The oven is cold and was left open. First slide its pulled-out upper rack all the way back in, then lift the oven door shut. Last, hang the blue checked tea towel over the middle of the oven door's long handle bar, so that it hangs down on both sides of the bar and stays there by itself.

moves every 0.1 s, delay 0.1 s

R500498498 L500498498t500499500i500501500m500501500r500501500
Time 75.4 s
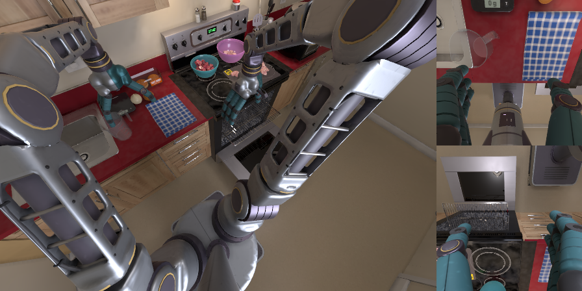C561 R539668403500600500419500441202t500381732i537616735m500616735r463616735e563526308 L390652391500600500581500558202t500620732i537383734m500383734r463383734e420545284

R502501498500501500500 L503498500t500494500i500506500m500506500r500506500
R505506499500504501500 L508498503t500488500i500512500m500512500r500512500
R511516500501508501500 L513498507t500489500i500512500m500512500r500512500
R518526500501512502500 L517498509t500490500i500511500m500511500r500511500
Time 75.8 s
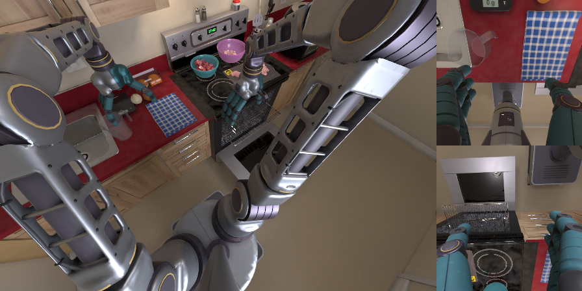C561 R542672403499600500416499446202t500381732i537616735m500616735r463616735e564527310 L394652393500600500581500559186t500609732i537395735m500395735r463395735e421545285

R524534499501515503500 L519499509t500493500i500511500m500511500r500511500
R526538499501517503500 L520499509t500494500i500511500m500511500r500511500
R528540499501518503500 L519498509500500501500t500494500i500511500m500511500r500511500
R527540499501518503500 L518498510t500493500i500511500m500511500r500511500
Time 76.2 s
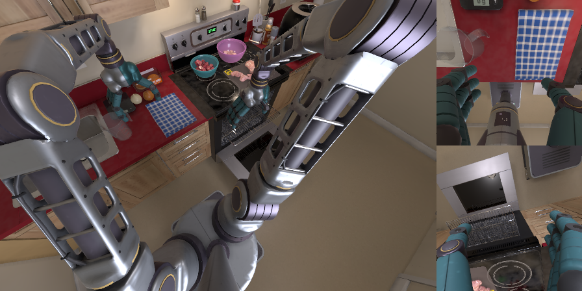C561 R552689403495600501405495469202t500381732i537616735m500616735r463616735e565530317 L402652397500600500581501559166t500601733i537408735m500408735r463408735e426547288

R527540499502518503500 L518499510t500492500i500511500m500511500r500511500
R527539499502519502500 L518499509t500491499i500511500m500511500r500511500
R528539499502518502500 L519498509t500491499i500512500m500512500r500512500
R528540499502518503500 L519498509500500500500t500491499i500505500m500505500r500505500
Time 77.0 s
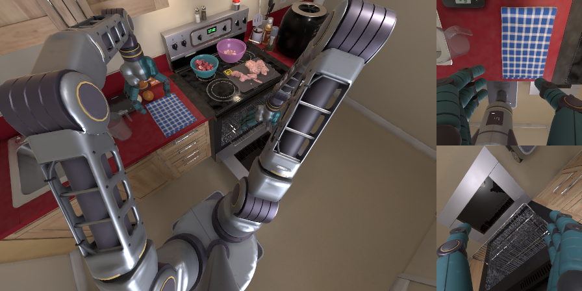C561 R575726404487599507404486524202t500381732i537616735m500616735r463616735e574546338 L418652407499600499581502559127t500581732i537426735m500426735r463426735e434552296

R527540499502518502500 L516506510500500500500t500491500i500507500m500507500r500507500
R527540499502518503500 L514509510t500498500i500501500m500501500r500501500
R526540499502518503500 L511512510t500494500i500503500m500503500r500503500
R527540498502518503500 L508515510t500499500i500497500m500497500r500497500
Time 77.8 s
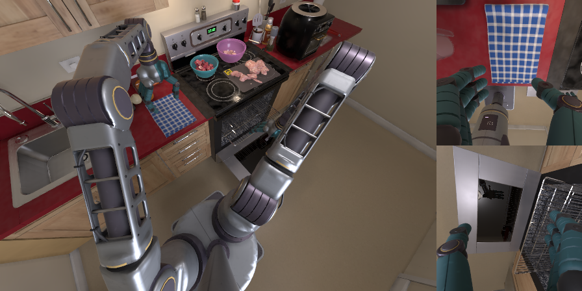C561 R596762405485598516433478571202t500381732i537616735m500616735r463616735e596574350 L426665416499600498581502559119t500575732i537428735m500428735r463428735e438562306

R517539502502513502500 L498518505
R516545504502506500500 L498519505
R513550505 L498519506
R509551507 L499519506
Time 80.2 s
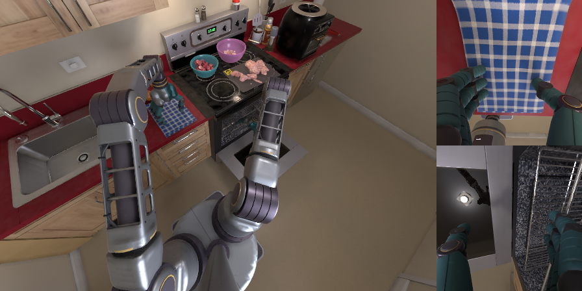C561 R571801456486597519443476579202t500381732i537614735m500614735r463613736e568621383 L425701423499600499581501559119t500575732i537427735m500427735r463427735e437579317

Ri500507497m500507497r500507497
R498495500i500508497m500508497r500508497 L501503497t500502500
R502494495i500509497m500509497 L502502495
R510492484i500508497r500508497 L506501490
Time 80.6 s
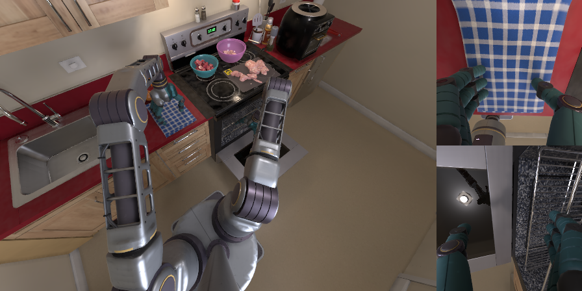C561 R572801455486597519443476579202t500381732i537618734m500618734r463617734e569620383 L425701423499600499581501559120t500575732i537427735m500427735r463427734e437578316

R521491471 L511501484
R530491460i500499501m500499501r500499501 L515501479
R532492456i500495502m500496502r500496502 L516501479t500501501
R532495454m500495502r500495502 L515501479
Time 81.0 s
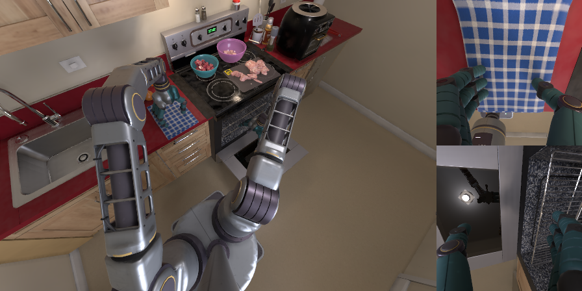C561 R582798441487597520442476578202t500381732i537621733m500621734r463620733e583612376 L430701416499600500581501559120t500576732i537427735m500427735r463427734e439571312

R530499452 L514501480
R525503454500500502500e541501476 L513502481
R519506458502500503500m500499500e545508472 L512502483m500499500
R516508462503501504500e548512467 L511501484
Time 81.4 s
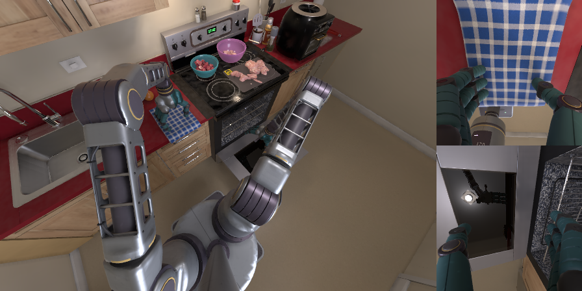C561 R593799422485597522442474577202t500380732i537618734m500617735r463617734e602611364 L435701409499600500581501559120t500576732i537427735m500428735r463427734e442564308

R514510463504501505500e550517462 L509498487
R512511465504500505500e550521458 L505494490
R510512466504500504500 L504491493
R510513466505500504500 L503486495
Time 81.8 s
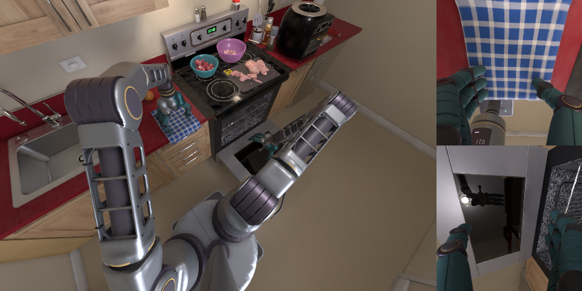C561 R598804407481595527444467576202t500381732i537618734m500617735r463617734e623617346 L438699405499600499581501559121t500577732i537427735m500427735r463427735e443561305

R510514464505500505500 L501482497t500498500i500501500m500501500r500501500
R511515462505500505500 L499478498t500499499i500499500m500501500r500500499
R510517460505501505500 L498476495i500501500r500501500
R511518457506501505500 L498476492i500499500m500499500r500499500e496492492
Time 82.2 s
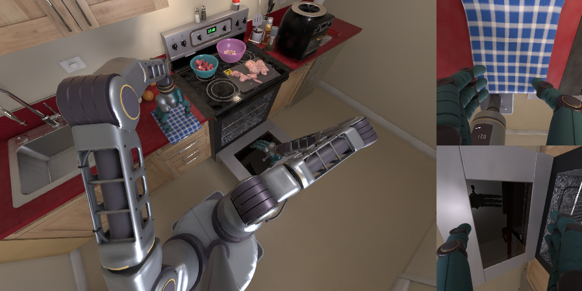C561 R602811392476592532445460574202t500381732i537618734m500617735r463617734e639629322 L438691404499600499581502559120t500575732i537427735m500427735r463428734e443557302

R513520454507501505500 L496471485i500499500m500499500
R515522451507501505500 L493465477i500499500
R516523450508501506500 L491460472i500500499
R517524450508501506500 L491459470i500501500
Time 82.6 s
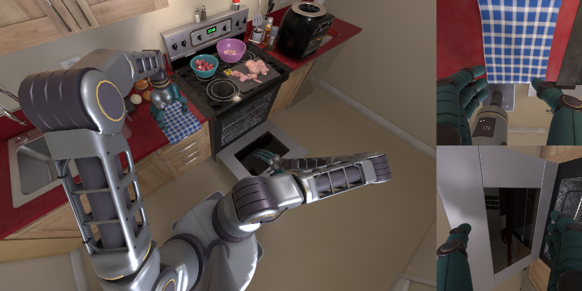C561 R608820373470587540448450570202t500381732i537618734m500617735r463617734e649645291 L435677396499600500581501559120t500576732i537427735m500427735r463427734e440547292

R519525451506501505500e503538436 L490461468i500501500
R520525452504501503500e499530451 L486464467
R521524455503501501500e497524466 L481469466
R522524456501501500500e497518482 L477474464i500499500
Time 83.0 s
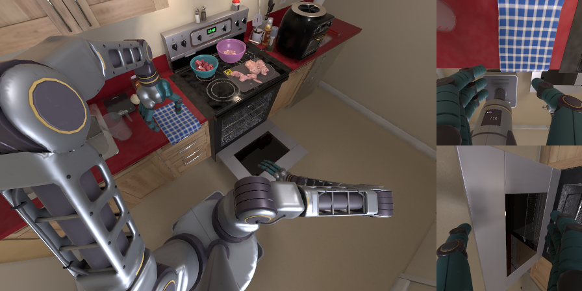C561 R616831353465582546451442565202t500381732i537618734m500617735r463617734e649658269 L429662383499600501581501559120t500576732i537428734m500427735r463427734e436536277

R524524457e497515493 L474479463
R526525459e496516496 L470485462
R527526461e495518497 L467489463
R528526461e495520498 L466492463
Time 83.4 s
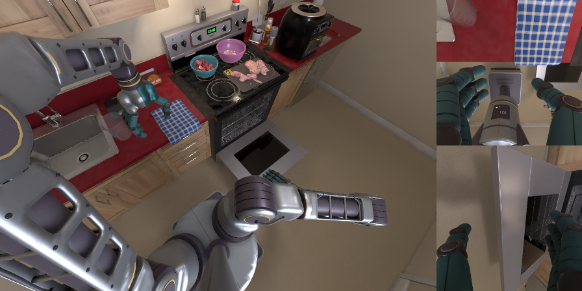C561 R628843335465581547452441565202t500381732i537618734m500617735r463617734e647666265 L417656368499600501581501559120t500576732i537427734m500427735r463427734e429529263

R528526462e494523497 L466495463
R528526462e492525495 L466495463
R525529466 L465495463
R521533471 L466495463
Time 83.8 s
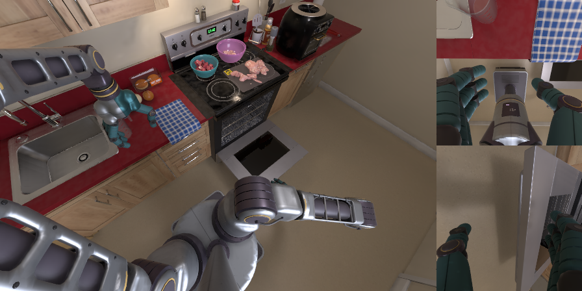C561 R639855319464581547452441565202t500381732i537618734m500617735r463617734e643678263 L402654353499600501581500559120t500576732i537427734m500427735r463427734e423525250

R515537479e482541505 L467495465
R509539487e479543509 L468495467
R503540496 L474496473
R500541502 L482498481
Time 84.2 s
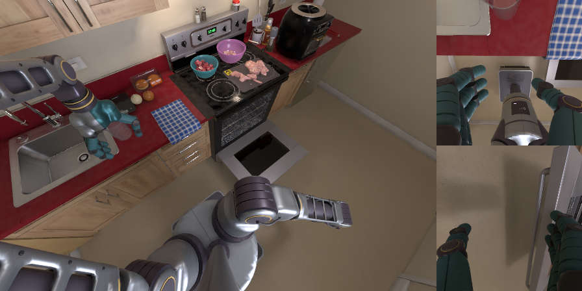C561 R644872313463580547453440565202t500381732i537618734m500617735r463617734e633699266 L389652340499600500581500559120t500576732i537427734m500427735r463427734e418524239

R496538508 L491498490
R492534513
R488527517 L499499499
R485520521 L499499499
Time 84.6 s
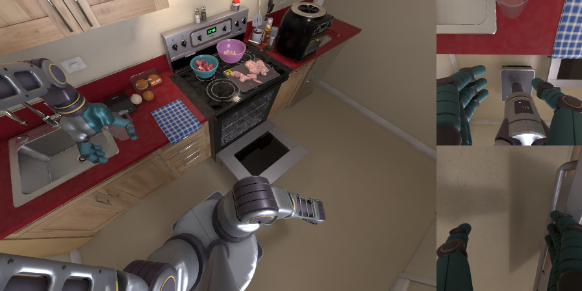C561 R640886317464581546453441565202t500381732i537618734m500617735r463617734e619718272 L387652337499600499581501559120t500576732i537427734m500427735r463427734e417523238

R486513521
R489507517
R493503510
hold
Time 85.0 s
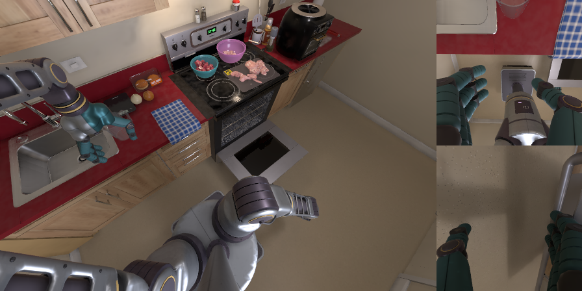C561 R636891324466582546452443566202t500381732i537617734m500617735r463617734e618719275 L387652337499600499581502559120t500576732i537427734m500427735r463427734e417524238

hold
hold
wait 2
L499497497
hold
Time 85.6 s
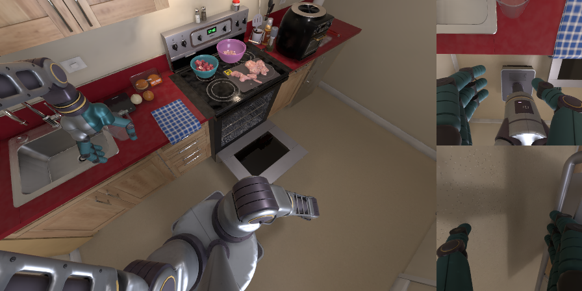C561 R636891324466582546452443566202t500381732i537616735m500616735r463616735e618719275 L387652337499600499581502559120t500576732i537427734m500427735r463427734e417524238

Ri500501500
hold
Rr500501500
R500496500
R500491501r500502500
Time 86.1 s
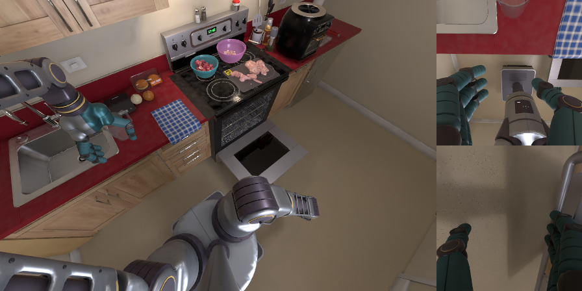C561 R636891324466582546452443566202t500381732i537616735m500616735r463616735e618719275 L386652337499600499581502559120t500576732i537427734m500427735r463427734e417523238

R499482501m500502499r500502499
R498468502
R497455503i500504498m500505498r500505498
R496446505502499502500m500507497r500507497
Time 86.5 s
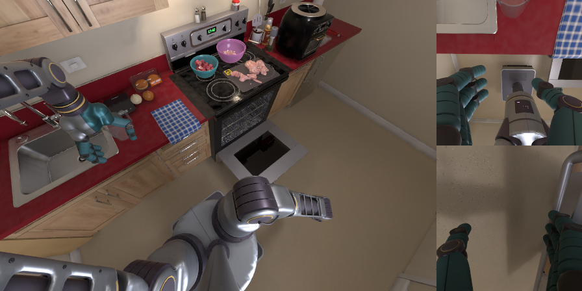C561 R635880325469583545451445567202t500381732i537614736m500612736r463613736e632702271 L386652337499600499581502559120t500576732i537427734m500427735r463427734e417523238

R495443506i500506497m500508497
R494442507m500508497r500508496
R492442508i500506498m500508497e522450498
R491442510i500506498r500507497
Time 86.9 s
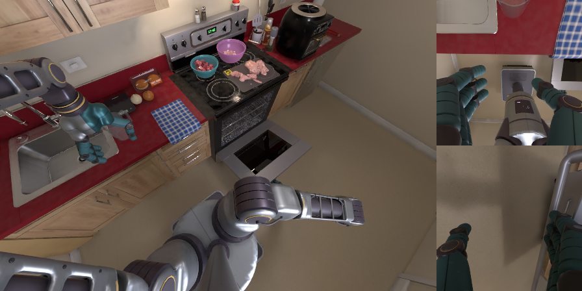C561 R634857327470584545450446568202t500381732i537616735m500616735r463615735e644676266 L386652337499600499581502559120t500576732i537427734m500427735r463427734e417523238

R490443512i500505498m500506497r500507497
R489444514r500507497e511455506
R488445516e509456514
R487446518e507456517
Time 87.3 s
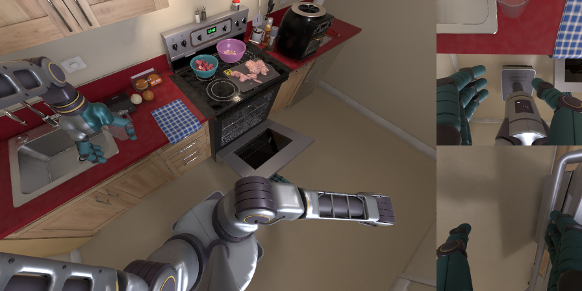C561 R630834332469584545450446568202t500380732i537618734m500617734r463617734e650653266 L386652337499600499581502559120t500576732i537427734m500427735r463427734e417523238

R486447519e504456517
R484448521i500502499e502457517 Le500499501
R483448524502499503500m500504499e501458518 Le500502500
R479452525i500501499e499462518
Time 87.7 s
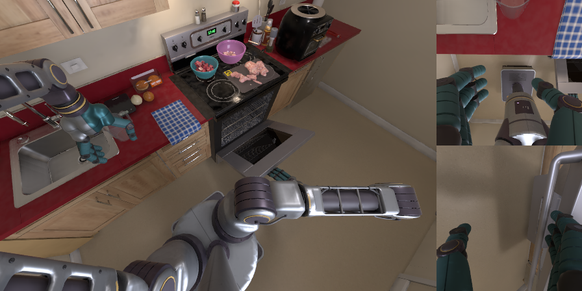C561 R624813340468583546451445567202t500380732i537618734m500618734r463618734e651633271 L386652337499600499581502559120t500576732i537427734m500427735r463427734e417523238

R479450527e497460519
R479452528m500503499r500504499e496463518
R478454529i500502500m500502499e494466519 L500500498
R477455531e493467519
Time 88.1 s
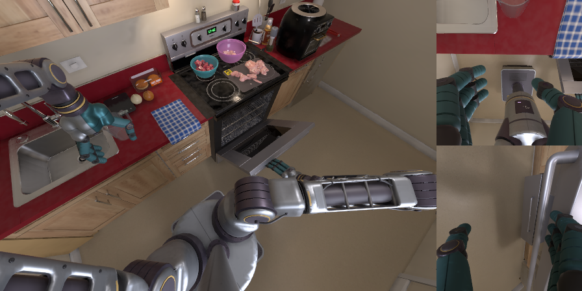C561 R616794351468583545451445567202t500380732i537617734m500618735r463618734e650617275 L386652337499600499581502559120t500576732i537427734m500427735r463427734e417524238

R475457532m500502499e492470519
R474458534e492472519
R473459535i500502499r500504498e492474518
R472461536e492477518
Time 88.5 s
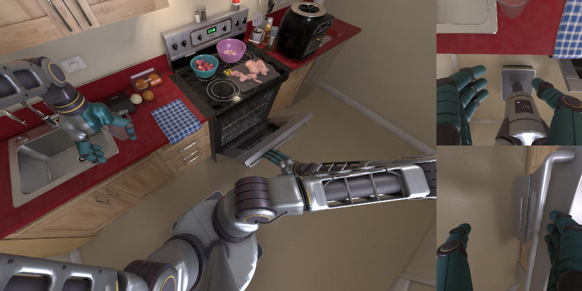C561 R606777364468583545451445567202t500380732i537616735m500616735r463616735e647603281 L386652337499600499581502559120t500576732i537427734m500427735r463427734e417523238

R471463537e493482515
R470466538e494487513
R470467539i500504498m500505498r500506498e493489517
R469469540e493490520
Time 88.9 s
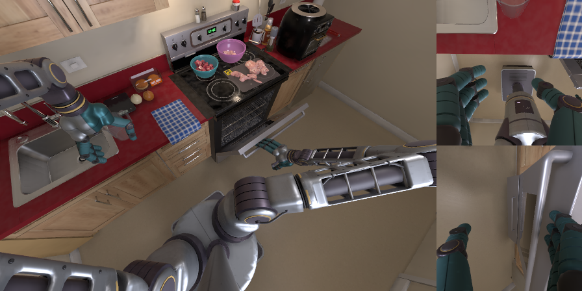C561 R595764380468583545451445567202t500380732i537616735m500616735r463616735e643595288 L386652337499600499581502559120t500576732i537427734m500427735r463427734e417523238

R469471541e493492523
R468474541m500504498r500505498e492494526
R468476541i500503499
R468478540
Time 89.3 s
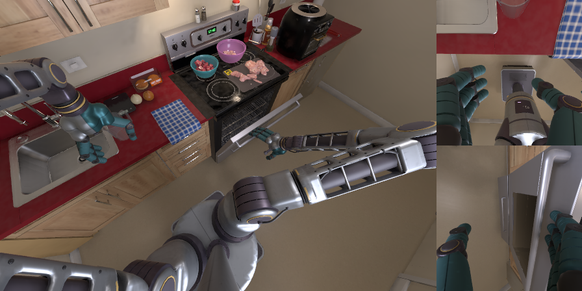C561 R582754397467583545451444567202t500380732i537617734m500617734r463617735e638590301 L387652337499600499581502559120t500576732i537427734m500427735r463427734e417523237

R469480538
R472484535e491502525
R475487532m500502499e493505522
R478489530i500499501m500499501r500499500e493505522
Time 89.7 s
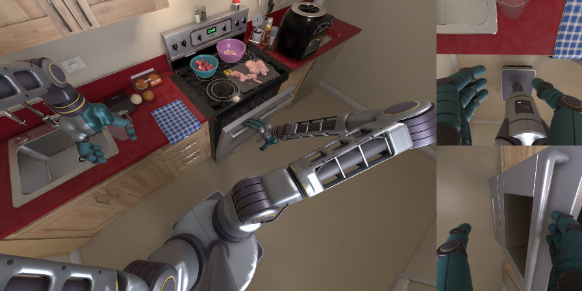C561 R571748412467582546451443567202t500381732i537619734m500619733r463619734e633588313 L387652336499600499581502559120t500576732i537427734m500427735r463427734e418523237

R479491526i500498501m500498501r500499500e491503523
R483494521r500497501e492504519
R485494520e493504517
R488494516e494503514
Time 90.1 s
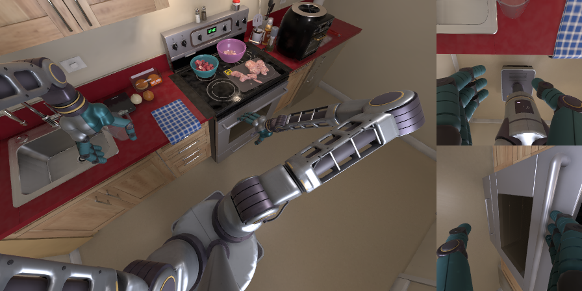C561 R563745423466582546451443566202t500380732i537618734m500618734r463618734e629587322 L387652336499600499581502559120t500576732i537427734m500427735r463427734e418523237

R491495512e495503511
R495496506e499504505
Re501504501
Re503504499
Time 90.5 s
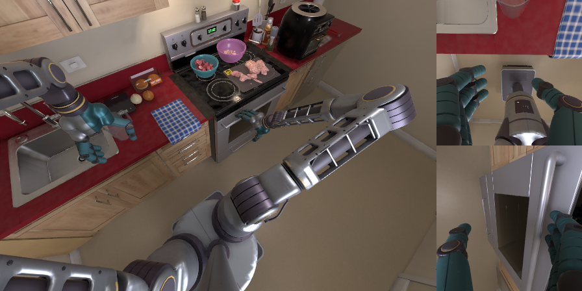C561 R561745426466582546451443566202t500380732i537617735m500618734r463617734e627587325 L387652336499600499581502559120t500576732i537427734m500427735r463427734e418523237

Re502504500
Re501503501
Re500502502
Re500502502
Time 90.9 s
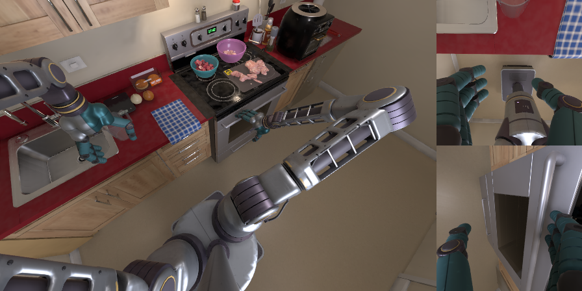C561 R561745426466582546451443566202t500380732i537617735m500618734r463617734e627588325 L387652336499600499581502559120t500576732i537427734m500427735r463427734e418523237

Re500502502
Re499502502
R500498498t500503500i500497500m500496500r500496500
R500500496500502502500t500509500i500491500m500491500r500491500
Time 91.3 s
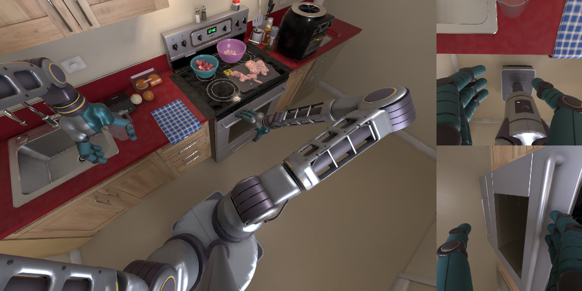C561 R561745426466582546451443566202t500381732i537616735m500616734r463616734e627588325 L387652336499600499581502559120t500576732i537427734m500427735r463427734e418523237

R500501494501504504500t500512500i500488500m500488500r500488500
R502503489501506507500t500511500i500489500m500488500r500488500
R503504486502509511500t500508499i500489499m500499500r500499500
R504508481502511513500t500507500i500503500m500502501r500500501
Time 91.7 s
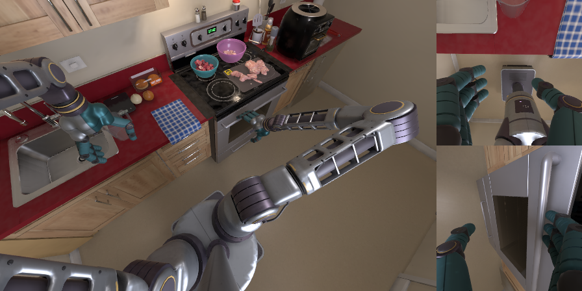C561 R561746423463578550463438569184t500394732i537603734m500606734r463609733e638600313 L387652336499600499581502559120t500576732i537427734m500427735r463427734e418523237

R503510480502512515500t500506500
R496507481502512515500t500506500e528565444
R490504481501512515500t500506499e519561449
R488502485500511515500t500506500e511548462
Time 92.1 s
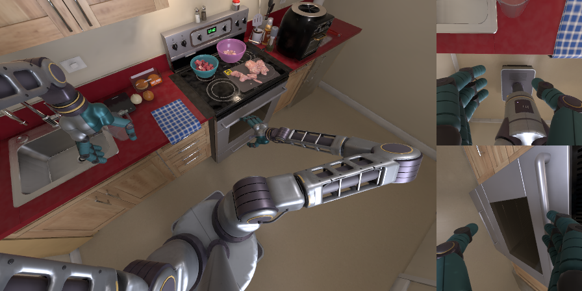C561 R559749415457569558489432573179t500402732i537609735m500609735r463609734e650626290 L387652337499600499581502559120t500576732i537427734m500427735r463427734e417523237

R487502487498510516500e505531477
R485500489496509516500t500503500e503523484
R484500489495508516500e502523485
R482499489495508516500
